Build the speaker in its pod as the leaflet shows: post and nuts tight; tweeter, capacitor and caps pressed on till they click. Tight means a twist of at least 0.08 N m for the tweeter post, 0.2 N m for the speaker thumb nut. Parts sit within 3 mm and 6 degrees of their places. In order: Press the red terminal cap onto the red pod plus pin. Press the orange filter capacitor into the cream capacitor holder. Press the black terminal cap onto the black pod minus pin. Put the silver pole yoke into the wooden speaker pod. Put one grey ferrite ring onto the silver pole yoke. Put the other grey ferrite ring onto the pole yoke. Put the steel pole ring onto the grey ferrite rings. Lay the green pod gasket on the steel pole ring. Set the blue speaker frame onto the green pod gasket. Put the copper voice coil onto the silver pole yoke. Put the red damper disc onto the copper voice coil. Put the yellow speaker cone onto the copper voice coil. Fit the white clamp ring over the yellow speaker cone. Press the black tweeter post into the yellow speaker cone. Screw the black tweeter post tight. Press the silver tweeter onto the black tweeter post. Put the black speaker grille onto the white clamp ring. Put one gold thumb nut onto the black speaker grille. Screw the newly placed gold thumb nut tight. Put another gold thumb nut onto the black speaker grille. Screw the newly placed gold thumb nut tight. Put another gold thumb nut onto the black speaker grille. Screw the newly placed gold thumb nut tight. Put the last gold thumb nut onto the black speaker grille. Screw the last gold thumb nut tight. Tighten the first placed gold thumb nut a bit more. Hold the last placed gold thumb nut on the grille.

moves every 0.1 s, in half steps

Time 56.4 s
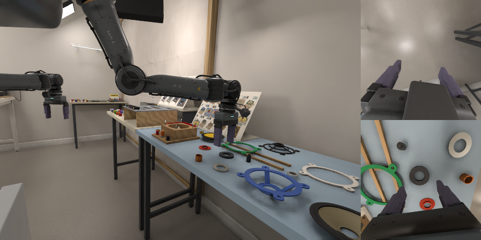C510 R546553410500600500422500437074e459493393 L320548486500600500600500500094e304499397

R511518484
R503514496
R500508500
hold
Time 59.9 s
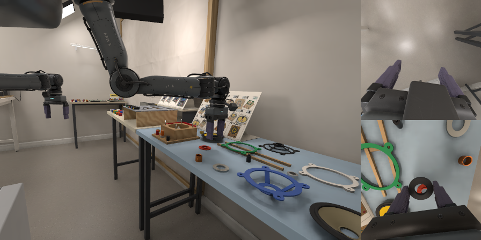C510 R536548423501600500423501437057e452495397 L320548486500600500600500500094e304499397

R439472577
R439472575e462508512
R439472577
R439474575
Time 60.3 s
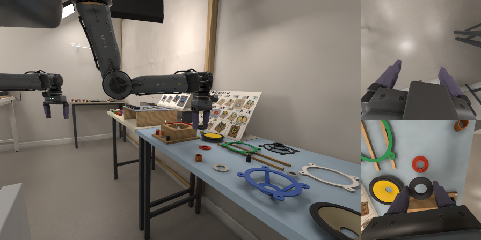C510 R522541440501600500423501437057e443497400 L320548486500600500600500500094e304499397

R439474577
R439476577
R439484577
R439492575
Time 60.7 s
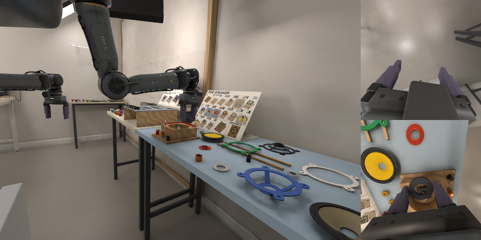C510 R508537457500600500423500437057e438498403 L320548486500600500600500500094e304499397

R444510570
R454526559
R467532541
R480530525
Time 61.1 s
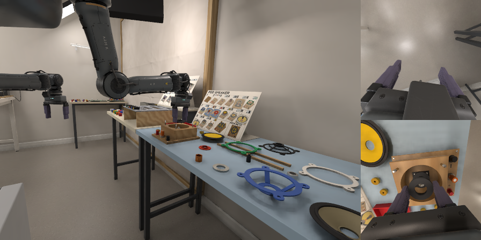C510 R499543469500600500423500437057e437497404 L320548486500600500600500500094e304499397

R490524511
R497516504
R500512500
R502508500
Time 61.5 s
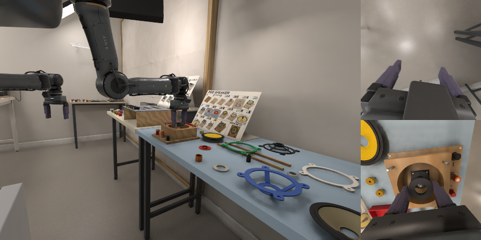C510 R498546470500600500423500437057e437498404 L320548486500600500600500500094e304499397

R502504500
hold
hold
R500502498
R500506498
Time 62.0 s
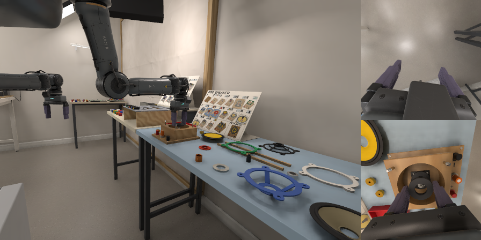C510 R498547470500600500423500437057e437498403 L320548486500600500600500500094e304499397

R500510498
R500510500
R500510500
R500510500
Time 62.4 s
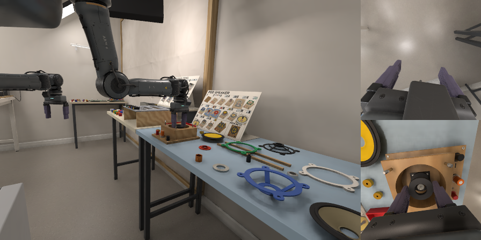C510 R498549469500600500423500437057e437498403 L320548486500600500600500500094e304499397

R500510500
R500510500
R500510500
R500510500
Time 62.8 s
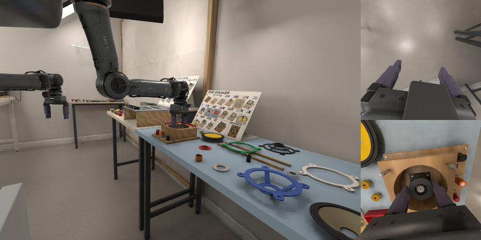C510 R498552469500600500423500437057e438498403 L320548486500600500600500500094e304499397

R500510500
R500510500
R500510500
R500510500
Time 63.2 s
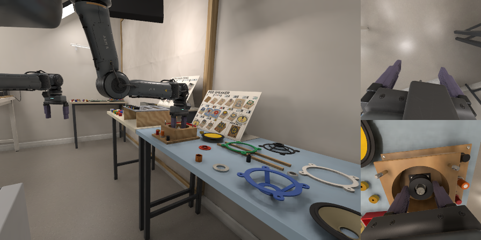C510 R498554469500600500423500437057e438498402 L320548486500600500600500500094e304499397

R500510500
R502510500
R500510498
R500508500
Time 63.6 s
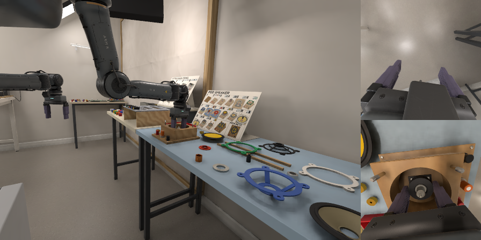C510 R498557469500600500423500437057e438498402 L320548486500600500600500500094e304499397

R500506500
hold
R500502500
hold
hold
R500500500
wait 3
R500500500500500500510
R500500500500500500508
hold
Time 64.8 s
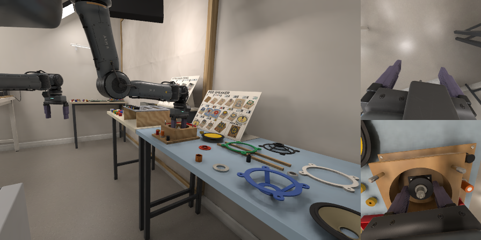C510 R498557469500600500423500437057e438498402 L320548486500600500600500500094e304499397

hold
hold
hold
R500496500
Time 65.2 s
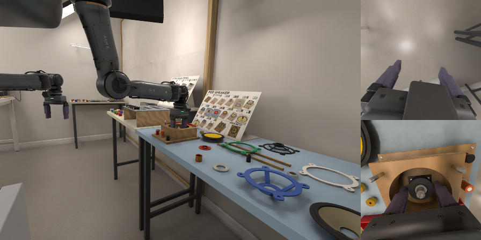C510 R498557469500600500423500437065e438498402 L320548486500600500600500500094e304499397

R500484500
R500464500500500500505
R500438500
R500426498
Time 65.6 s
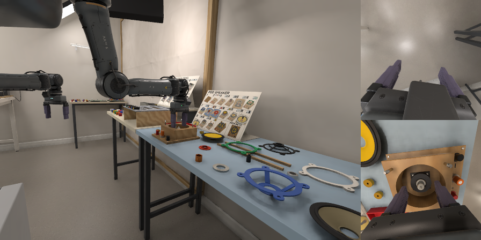C510 R498546469500600501423501437067e437498403 L320548486500600500600500500094e304499397

R503434492
R510450475
R521468447
R531486420
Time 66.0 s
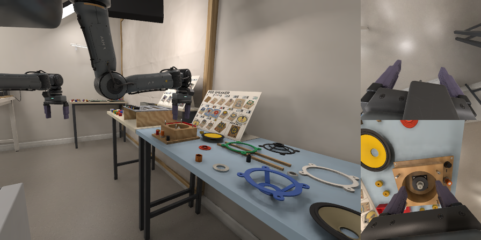C510 R502537461500600501423501437070e435498403 L320548486500600500600500500094e304499397

R538502407
R540510403498502500500
R541516401
R540520403500502500500
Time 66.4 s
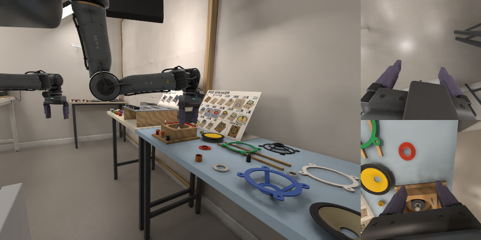C510 R511539439500600500422500437070e432499399 L320548486500600500600500500094e304499397

R540520403
R540520403
R540522403
R540522403498502500500
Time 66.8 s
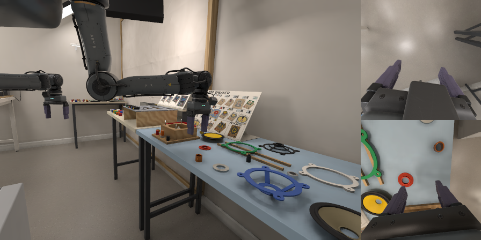C510 R520544417500600501422500438070e433499396 L320548486500600500600500500094e304499397

R538522403
R538522403
R540522403
R540522407500502500500
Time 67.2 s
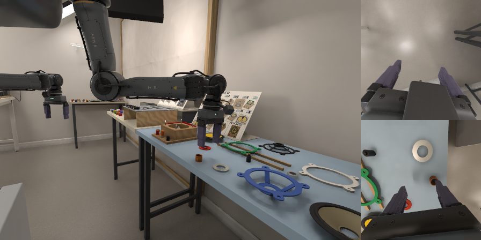C510 R529549395500600500421500438070e439499393 L320548486500600500600500500094e304499397

R536520415
R530518426
R521518445
R514516464
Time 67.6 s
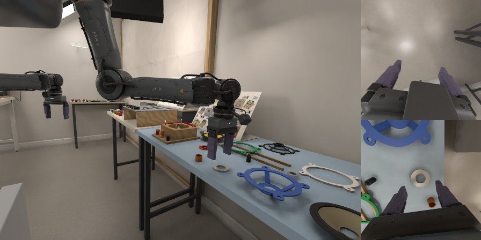C510 R535553381499600500421500439070e446497389 L320548486500600500600500500094e304499397

R507516485
R501514496
hold
hold
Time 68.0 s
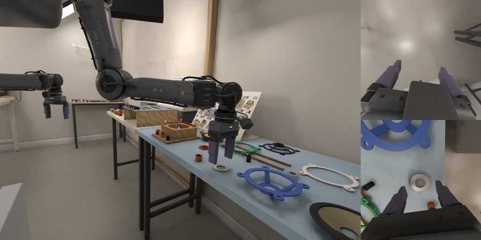C510 R535556380500600500421500439070e447497387 L320548486500600500600500500094e304499397

hold
R502510500
R502522500
R502528500
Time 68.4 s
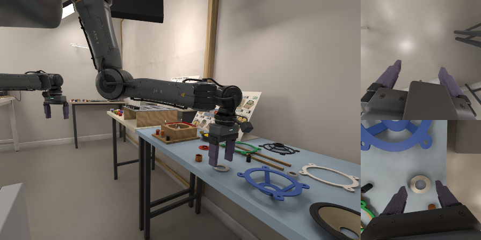C510 R536559379500600500421500439070e447497386 L320548486500600500600500500094e304499397

R502528500
R502522500
R500514500
hold
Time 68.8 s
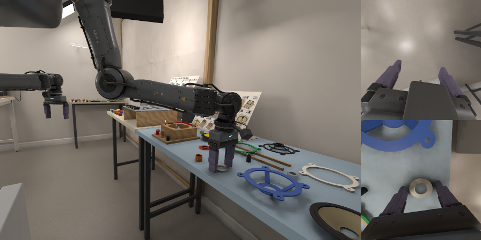C510 R536563380500600500421500439070e448497384 L320548486500600500600500500094e304499397

hold
R500500500500502500460
R500500500500502500460
R500500500500500500460
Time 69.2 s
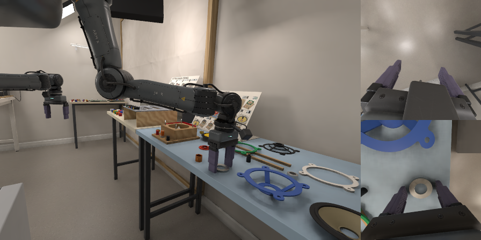C510 R536563380500600500420500440070e447497384 L320548486500600500600500500094e304499397

hold
hold
R500500500500500500460
R500500500500500500490
R500500500500500500490
R500500500500500500490
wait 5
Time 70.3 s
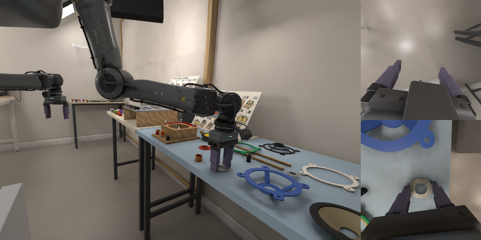C510 R536563380500600500420500439053e447497384 L320548486500600500600500500094e304499397

R500488500
R500472502
R498460510
R492452523
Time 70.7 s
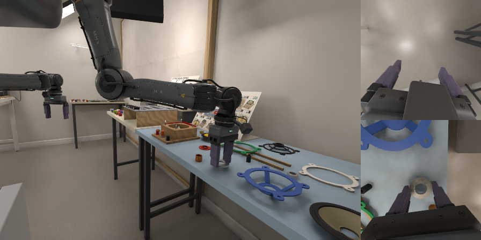C510 R536559380500600500420500440053e447497386 L320548486500600500600500500094e304499397

R480456549
R470466574
R463474589
R463478591
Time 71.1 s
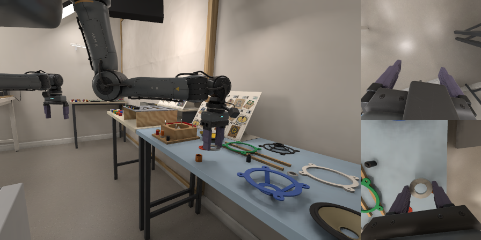C510 R529549395500600500420500440053e440498392 L320548486500600500600500500094e304499397

R463478591
R463478591500500500500
R463478591
R463480591
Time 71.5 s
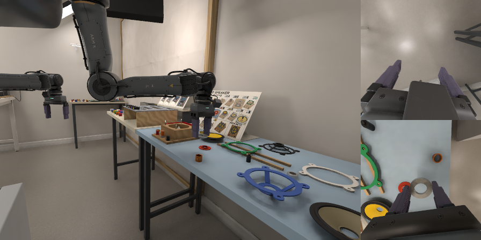C510 R521545416500600499420500440053e434499395 L320548486500600500600500500094e304499397

R463480591e489500506
R463478591
R463478591
R462478593
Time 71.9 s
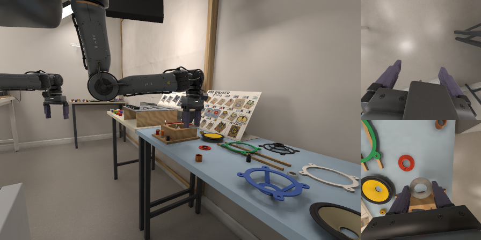C510 R512540436500600499420500440053e433499397 L320548486500600500600500500094e304499397

R462482593
R462486593
R463490591
R465498588
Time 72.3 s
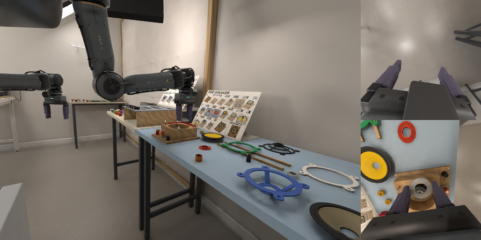C510 R505537455500600499420500440053e435498401 L320548486500600500600500500094e304499397

R470510572
R477522555
R487532532
R494536511
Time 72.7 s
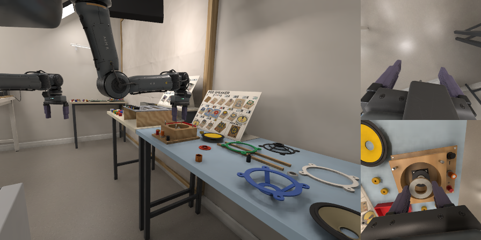C510 R498541470500600500420500440053e437497405 L320548486500600500600500500094e304499397

R500530500
R500518500
R500510500
R500508500
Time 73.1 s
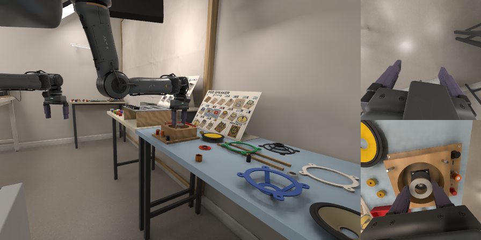C510 R498546470500600500420500440053e437497404 L320548486500600500600500500094e304499397

R500506500
hold
hold
hold
R502502500
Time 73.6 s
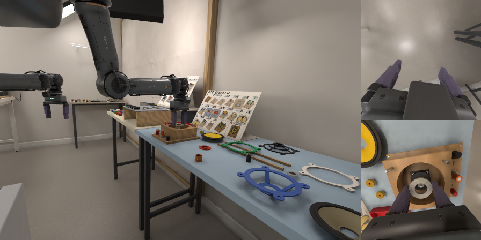C510 R498547470500600500420500440053e437497404 L320548486500600500600500500094e304499397

R502506498
R500508498
R500510498
R500510500
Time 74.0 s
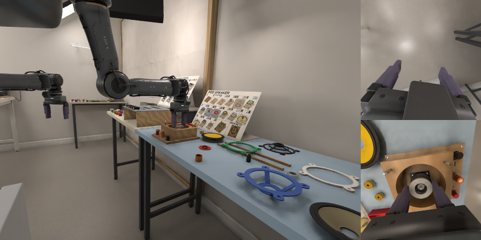C510 R498549470500600500420500440053e438497403 L320548486500600500600500500094e304499397

R500510500
R500510500
R500510500
R500510500
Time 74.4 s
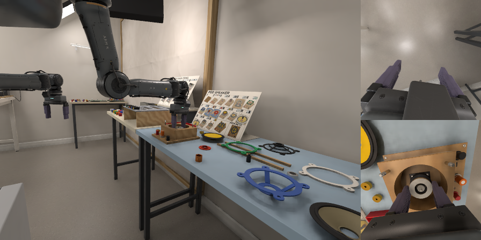C510 R498552470500600500420500439053e438498403 L320548486500600500600500500094e304499397

R500510500
R500510500
R500510498
R502510498
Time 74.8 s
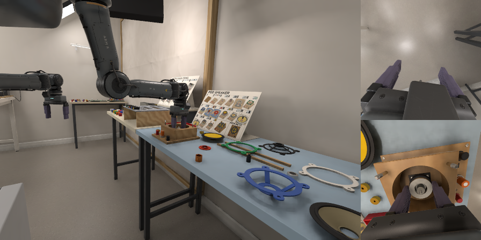C510 R498554470500600500420500439053e438498403 L320548486500600500600500500094e304499397

R502508500
R500506502
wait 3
R500502500500500500510
R500502500500500500508
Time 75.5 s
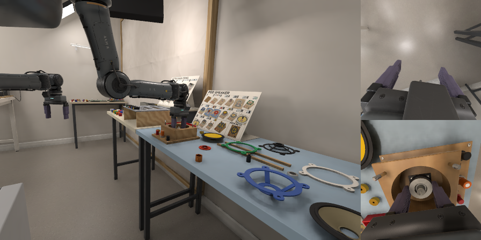C510 R498555470500600500420500440053e438498403 L320548486500600500600500500094e304499397

hold
hold
hold
hold
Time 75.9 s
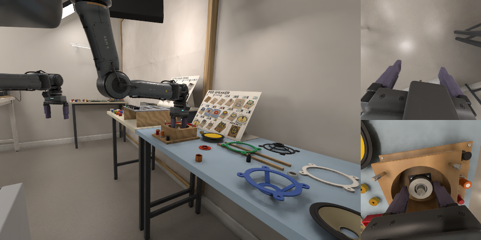C510 R498555470500600500420500439061e438498403 L320548486500600500600500500094e304499397

R500492498
R500480498
R504462501
R508442499
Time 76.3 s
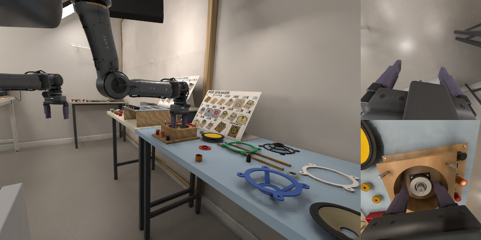C510 R499551469500600500420500440061e438498403 L320548486500600500600500500094e304499397

R526434492500500500463
R550438482
R569446473498502500500
R582452471
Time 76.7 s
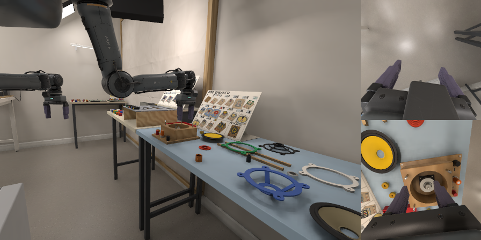C510 R509537466500600500420500440056e442496407 L320548486500600500600500500094e304499397

R586456470500502500500
R588456468500502500500
R586458468500502500500
R586458468
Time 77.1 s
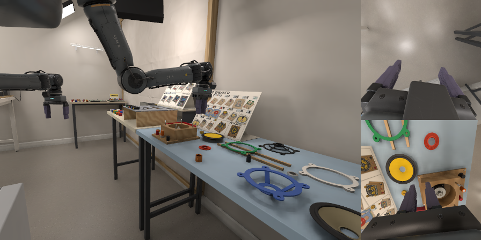C510 R528527459500600500419500441024e454491412 L320548486500600500600500500094e304499397

R588458468500502500500
R588460468
R588458468498502498500
R586458468498502498500
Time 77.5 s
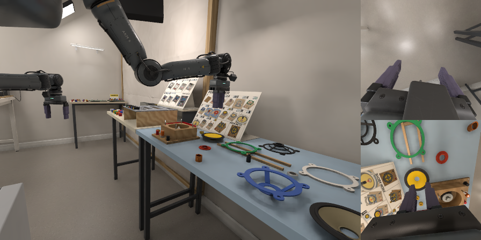C510 R548518452500600500418500442024e469483414 L320548486500600500600500500094e304499397

R589458466500502500500
R588458468500502500500
R586458470500502498500
R582460469500502498500
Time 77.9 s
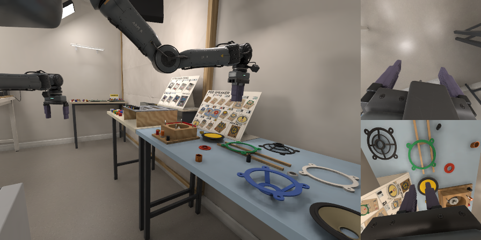C510 R568509444500600499417499443024e486470413 L320548486500600500600500500094e304499397

R574466472
R560472478500502498500
R543478485
R528486490
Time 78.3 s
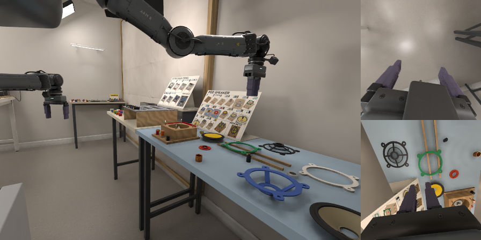C510 R581503440500600500417500445024e497456410 L320548486500600500600500500094e304499397

R515494494500500500500
hold
hold
hold
